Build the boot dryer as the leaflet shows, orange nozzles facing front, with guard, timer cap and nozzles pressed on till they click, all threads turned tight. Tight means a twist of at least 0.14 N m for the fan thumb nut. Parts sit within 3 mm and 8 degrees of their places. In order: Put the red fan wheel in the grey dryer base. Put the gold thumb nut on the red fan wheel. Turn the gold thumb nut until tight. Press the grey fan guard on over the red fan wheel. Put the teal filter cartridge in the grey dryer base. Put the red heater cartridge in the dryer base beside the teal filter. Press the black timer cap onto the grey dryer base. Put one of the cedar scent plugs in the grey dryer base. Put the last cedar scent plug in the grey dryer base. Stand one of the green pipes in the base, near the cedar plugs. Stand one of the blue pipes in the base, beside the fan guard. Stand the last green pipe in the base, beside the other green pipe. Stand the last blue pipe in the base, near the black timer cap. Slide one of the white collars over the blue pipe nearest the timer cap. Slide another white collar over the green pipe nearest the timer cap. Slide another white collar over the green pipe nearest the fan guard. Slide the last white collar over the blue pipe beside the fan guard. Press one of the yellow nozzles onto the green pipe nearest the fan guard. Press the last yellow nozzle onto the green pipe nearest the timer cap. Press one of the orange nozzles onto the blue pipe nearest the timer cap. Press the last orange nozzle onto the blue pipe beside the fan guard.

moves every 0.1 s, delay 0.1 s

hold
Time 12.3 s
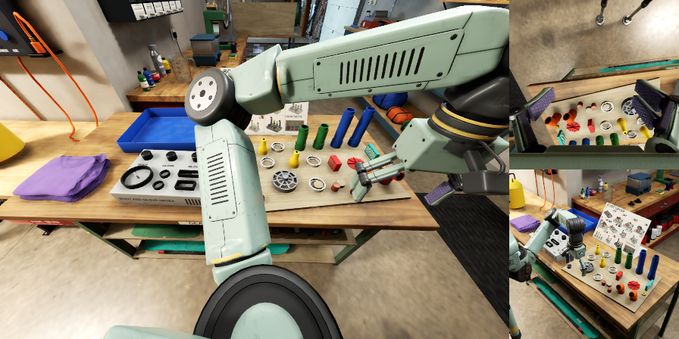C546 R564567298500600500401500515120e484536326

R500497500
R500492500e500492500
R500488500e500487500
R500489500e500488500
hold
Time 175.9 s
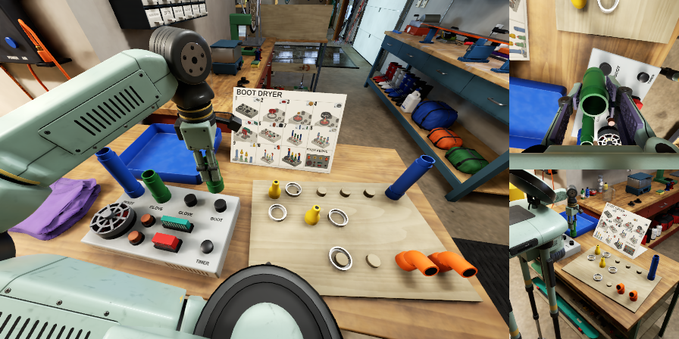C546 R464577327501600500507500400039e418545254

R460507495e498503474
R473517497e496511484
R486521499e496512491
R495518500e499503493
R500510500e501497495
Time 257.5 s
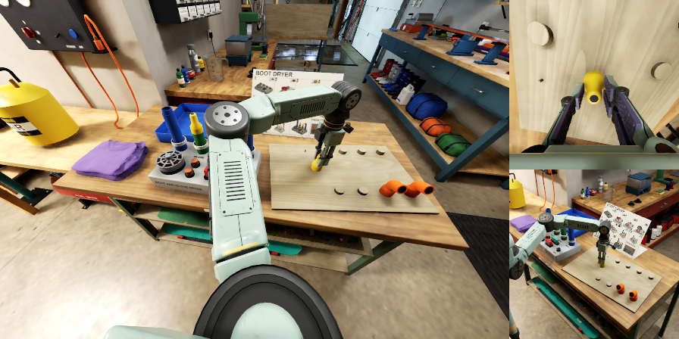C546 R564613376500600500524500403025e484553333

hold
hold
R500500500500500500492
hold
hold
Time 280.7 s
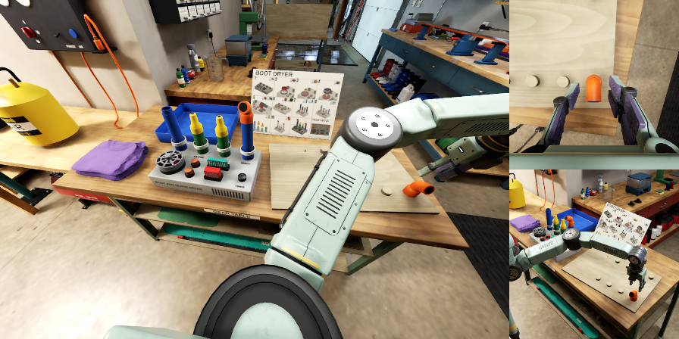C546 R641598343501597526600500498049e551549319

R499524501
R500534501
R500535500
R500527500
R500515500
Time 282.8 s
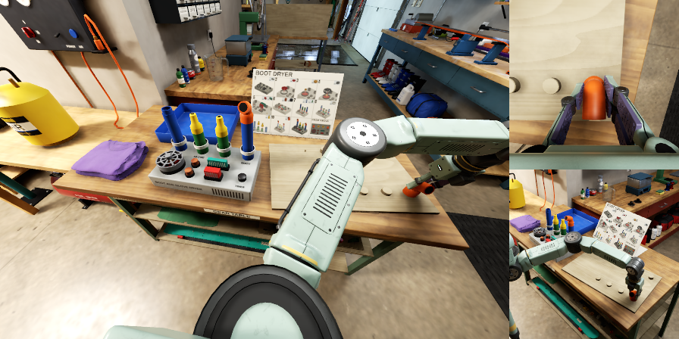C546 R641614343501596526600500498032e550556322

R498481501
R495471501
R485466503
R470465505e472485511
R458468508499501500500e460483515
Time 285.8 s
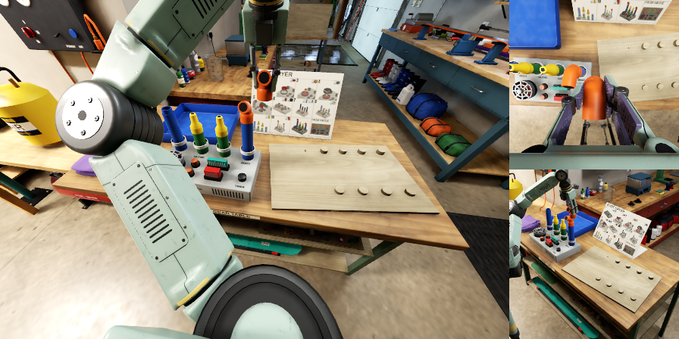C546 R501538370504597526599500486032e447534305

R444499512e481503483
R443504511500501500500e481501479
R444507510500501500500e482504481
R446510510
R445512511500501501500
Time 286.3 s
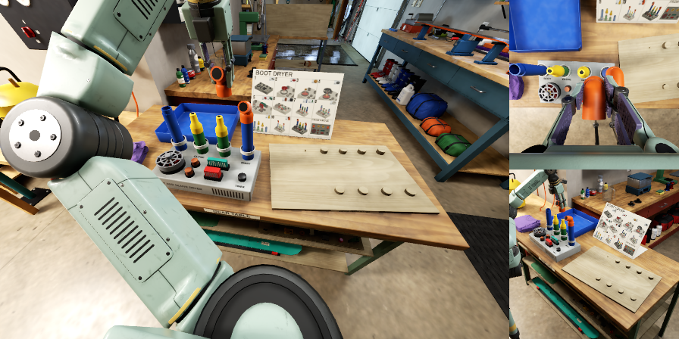C546 R472539376505597525599499484032e438537296

R445513511500501501500
R445513511
R446514511501501500500
R446514511
R446514510500501501500
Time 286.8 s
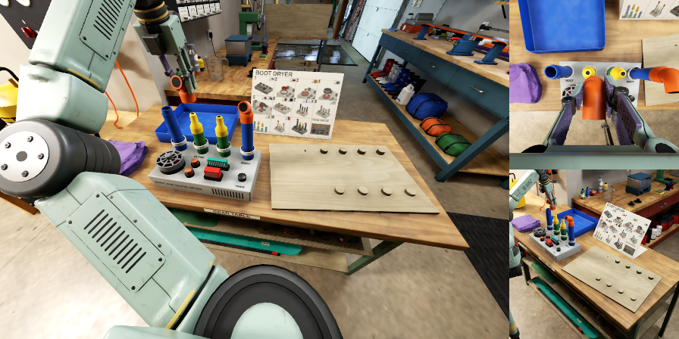C546 R443547381506597525598499482032e433542293

R449513510500501501500
R453512510
R464512508
R479513505
R491510502
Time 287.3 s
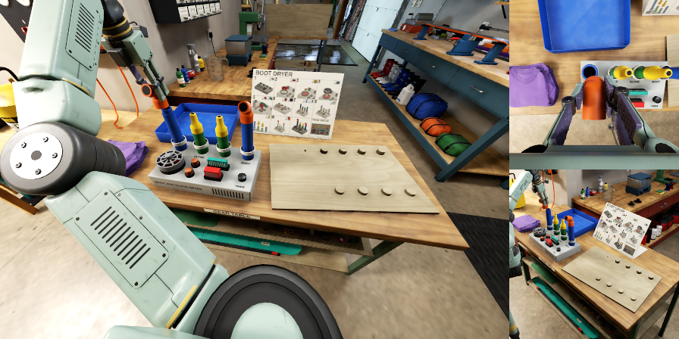C546 R421554385505597525598500481032e434544295

hold
hold
R501500501
hold
hold
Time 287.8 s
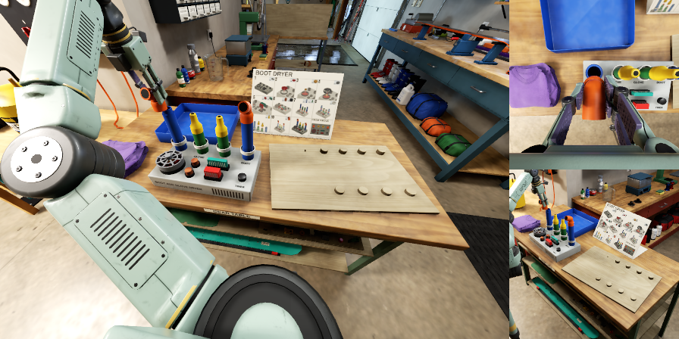C546 R421555385505597525598500481032e433544295

R501500504
R502501509
R503501512500501500500
R503502513
R502505510
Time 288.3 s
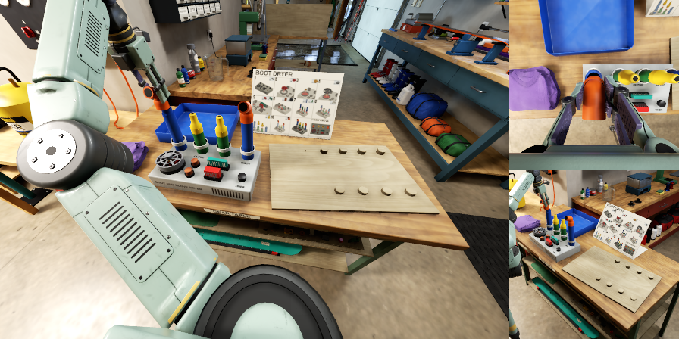C546 R422556390505597525598500480032e437544300

R501509507
R500511504
R500510501
R500506500
R500504500
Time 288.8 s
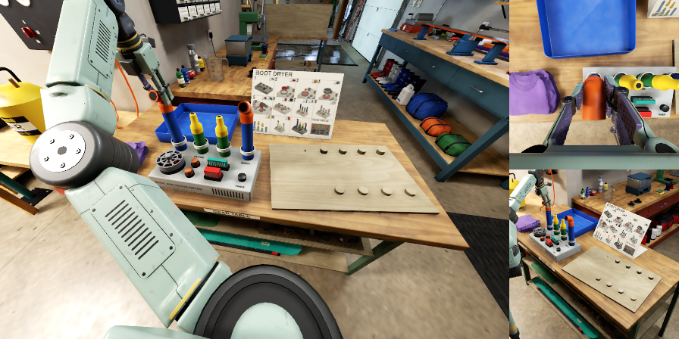C546 R422559392505597526598500480032e435546300

hold
hold
R500505500
R500510499
R500513499
R500517500
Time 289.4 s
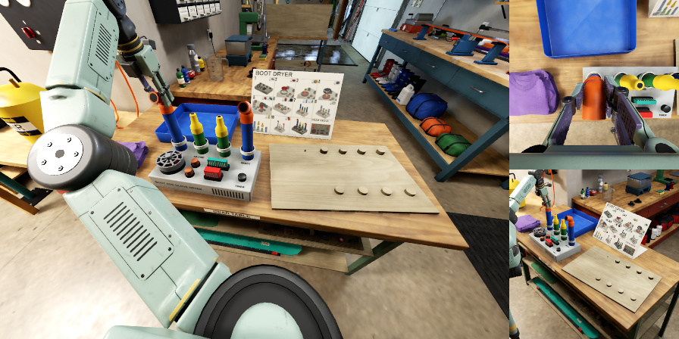C546 R422561392505596526598501480032e434548299

R500516501
R499519501499500499500
R499522502
R499524503
hold
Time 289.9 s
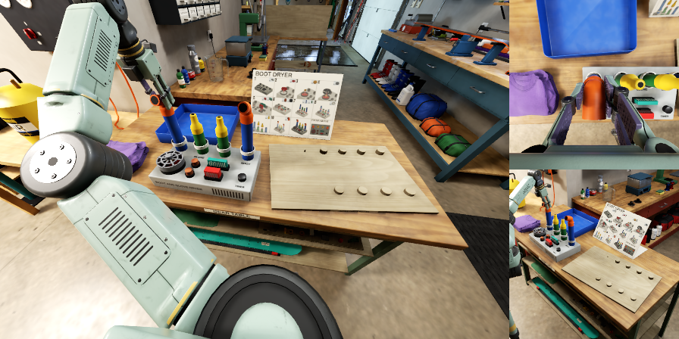C545 R422561392504596528598501480032e432549298

R498523504
R498517504
R499511504
R499509503
hold
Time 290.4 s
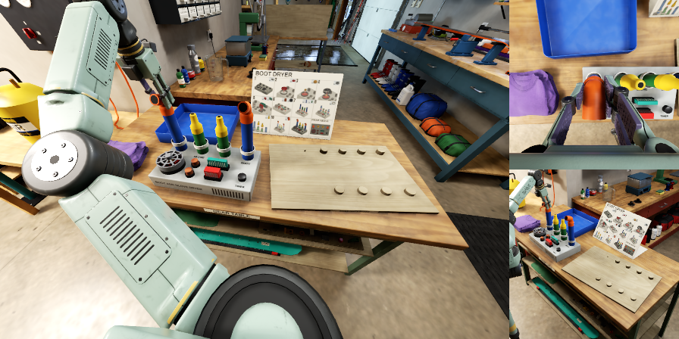C546 R422561392505596526598501480032e434547299

hold
R500509501
R500509501499500499540
R500509501499500499540
R499509501499500499540
R499509501499500499540
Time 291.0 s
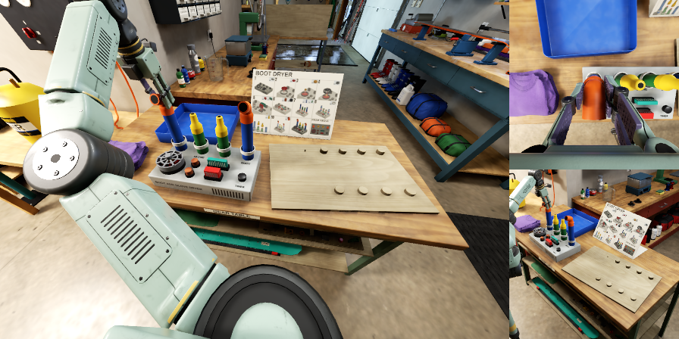C546 R422561392505596527598501480032e434548299

R499509501499500499540
R500507501499500499540
R501503501500500499539
R501499500500500500500
hold
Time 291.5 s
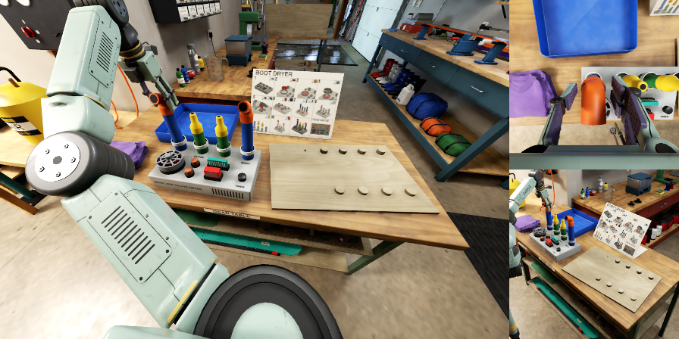C546 R422563392506596526598500480066e433549298

hold
hold
hold
R499500499
R498499494
R497497487
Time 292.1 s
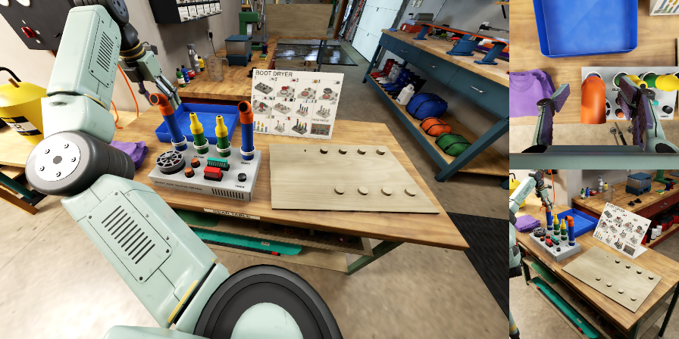C546 R422563391505597526598500480080e433549298

R495495476
R493492466
R492491458500500500500e480496460
R491491453e480496455
R491493451e484491450
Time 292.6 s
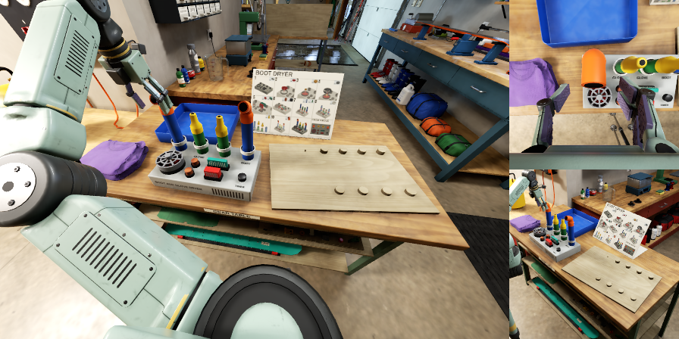C546 R419559373505596526598501480080e423548280

R492495452e487494451
R493498455
R494499461
R495500473
R497500483e499497482
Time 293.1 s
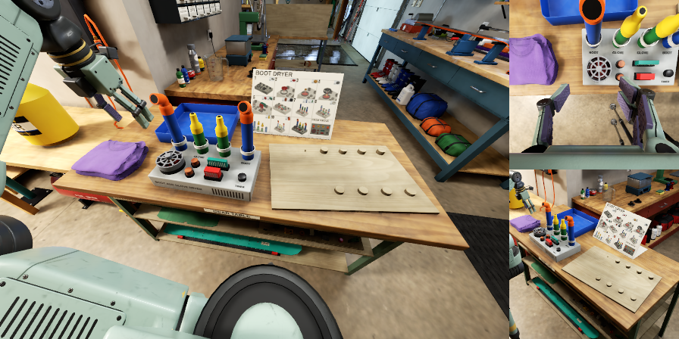C546 R415558353505596526598500480080e418548260

R499501492
hold
hold
hold
hold
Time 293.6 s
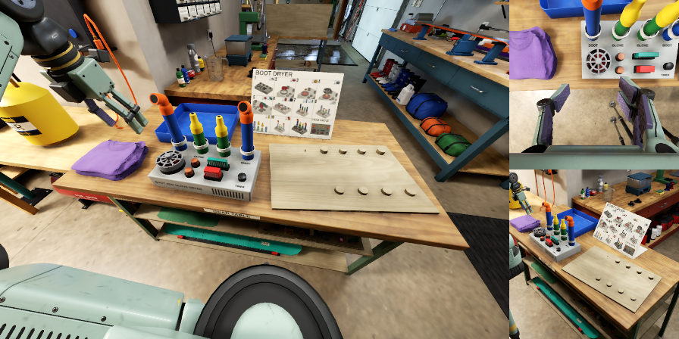C546 R415558349505597526598500480080e418547257

hold
hold
hold
hold
hold
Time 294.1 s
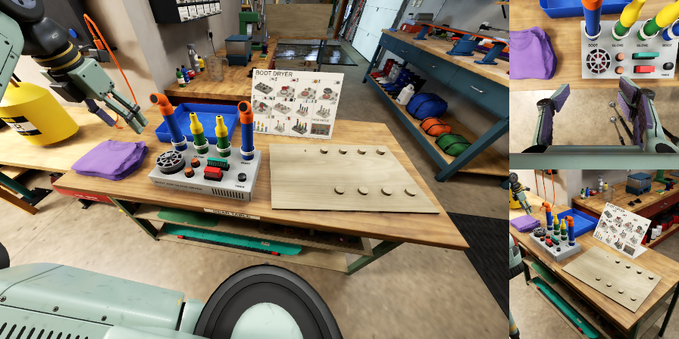C546 R415558349505597526598500480080e418547257

hold
hold
hold
hold
hold
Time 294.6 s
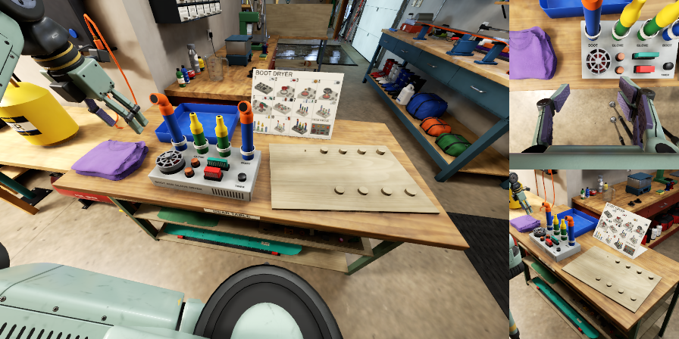C546 R415558349505597526598500480080e418547257

done
